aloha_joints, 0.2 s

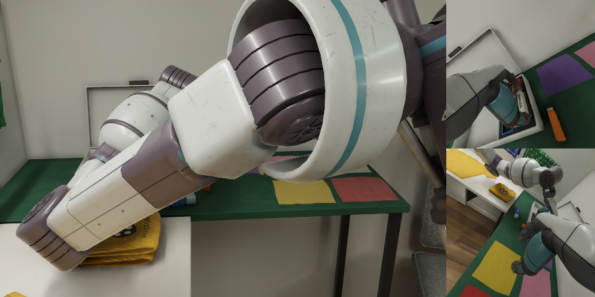R joints 92 69 -63 134 87 -61 -5, 520 -157 165, 0 0 -100, 38 93 0, 57, tips 21 19 153, 30 96 154, 6 96 155. L joints 72 35 -44 113 35 -84 35, 740 88 83, 3 -1 -100, -96 28 -3, 43, tips 21 -18 154, 30 -102 154, 6 -62 154. Torso joints 412. Base. Camera -345 500 519, 84 -41 -35, -44 -90 -1
[1.253, 0.603, -0.762, 1.979, 0.608, -1.462, 0.614, 0.36, 0.021, -0.018, 0.154, 0.030, -0.102, 0.154, 0.006, -0.062, 0.154, 1.601, 1.201, -1.100, 2.345, 1.522, -1.057, -0.096, 0.48, 0.021, 0.019, 0.153, 0.030, 0.096, 0.154, 0.006, 0.096, 0.155, 0.412, 0.000, 0.000, 0.000]

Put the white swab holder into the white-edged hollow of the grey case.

[1.251, 0.604, -0.765, 1.981, 0.600, -1.457, 0.612, 0.24, 0.021, -0.023, 0.153, 0.030, -0.098, 0.154, 0.006, -0.061, 0.153, 1.600, 1.201, -1.100, 2.345, 1.523, -1.057, -0.096, 0.47, 0.021, 0.019, 0.153, 0.030, 0.096, 0.154, 0.006, 0.096, 0.155, 0.412, 0.000, 0.000, 0.000]
